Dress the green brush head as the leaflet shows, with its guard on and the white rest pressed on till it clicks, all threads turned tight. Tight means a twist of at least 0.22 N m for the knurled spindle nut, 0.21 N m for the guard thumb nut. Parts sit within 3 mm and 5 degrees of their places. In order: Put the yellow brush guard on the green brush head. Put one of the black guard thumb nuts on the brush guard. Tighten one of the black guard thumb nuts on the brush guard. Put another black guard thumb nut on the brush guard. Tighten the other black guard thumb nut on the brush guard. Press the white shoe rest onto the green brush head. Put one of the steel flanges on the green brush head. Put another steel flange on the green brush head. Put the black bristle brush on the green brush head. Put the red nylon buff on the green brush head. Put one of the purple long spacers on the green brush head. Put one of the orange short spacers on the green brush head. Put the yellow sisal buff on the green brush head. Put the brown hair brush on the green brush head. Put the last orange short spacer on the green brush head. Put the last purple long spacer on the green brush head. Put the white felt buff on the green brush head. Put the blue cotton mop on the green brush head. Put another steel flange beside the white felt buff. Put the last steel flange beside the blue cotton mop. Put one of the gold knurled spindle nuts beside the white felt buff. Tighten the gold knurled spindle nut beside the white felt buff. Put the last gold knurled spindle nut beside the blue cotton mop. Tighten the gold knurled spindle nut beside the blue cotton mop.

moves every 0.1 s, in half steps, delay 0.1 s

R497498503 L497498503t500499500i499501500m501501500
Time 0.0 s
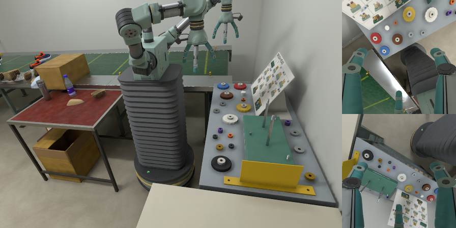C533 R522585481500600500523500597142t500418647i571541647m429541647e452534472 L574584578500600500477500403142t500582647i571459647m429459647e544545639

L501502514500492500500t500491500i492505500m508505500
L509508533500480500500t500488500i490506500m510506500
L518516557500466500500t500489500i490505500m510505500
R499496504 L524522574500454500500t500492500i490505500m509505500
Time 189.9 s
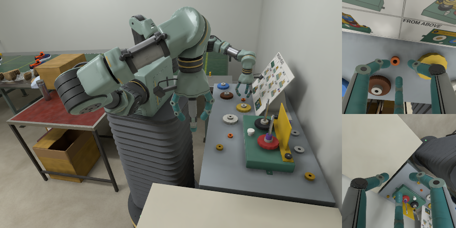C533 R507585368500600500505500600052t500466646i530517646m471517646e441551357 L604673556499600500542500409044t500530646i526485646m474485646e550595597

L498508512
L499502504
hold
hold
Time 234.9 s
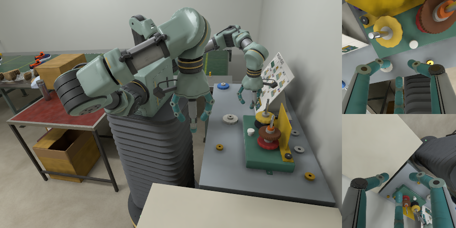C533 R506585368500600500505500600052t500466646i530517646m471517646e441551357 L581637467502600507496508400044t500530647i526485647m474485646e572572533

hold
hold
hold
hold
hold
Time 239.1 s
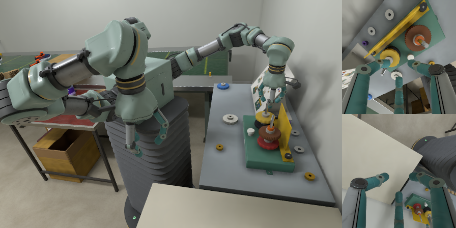C533 R474585348500600500527500596052t500466646i530517646m471517646e408551351 L600625452504600509462510408044t500530647i526485647m474485646e574565514

L606500579504510498500
L604516578504512498500
L599534574504512498500
L592558568503512500500
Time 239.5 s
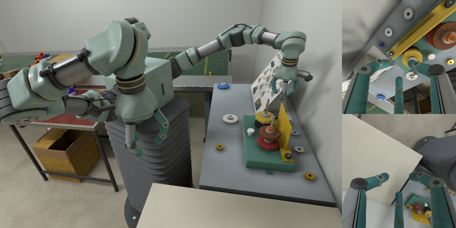C533 R474585348500600500527500596052t500466646i530517646m471517646e408551351 L619626466505599511456512411044t500530647i526485647m474485646e575567517

L581578559503512500500
L564598548504512498500
L551612539503510497500
L537620531503510497500
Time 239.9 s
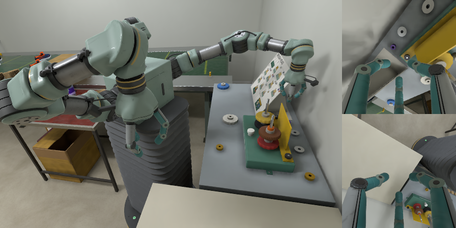C533 R474585348500600500527500596052t500466646i530517646m471517646e408551351 L635638477506599512449513415044t500530647i526485647m474485647e578576516

L531622525501508498500
L525614520501508498500
L520600517501506498500
L513574513
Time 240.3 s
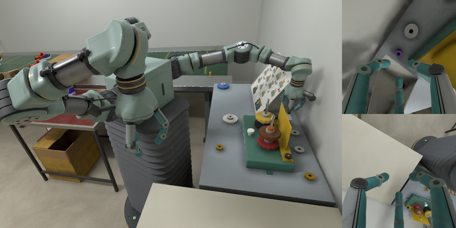C533 R474585348500600500527500596052t500466646i530517646m471517646e408551351 L641660481507599513445515418044t500530647i526485647m474485647e581589515

L508550509501504498500
L503526505
L500514503
hold
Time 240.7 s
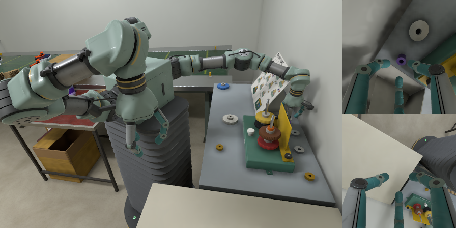C533 R474585348500600500527500596052t500466646i530517646m471517646e408551351 L644671483507599514443516419044t500530647i526485647m474485647e581597513

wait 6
L496496502
hold
hold
hold
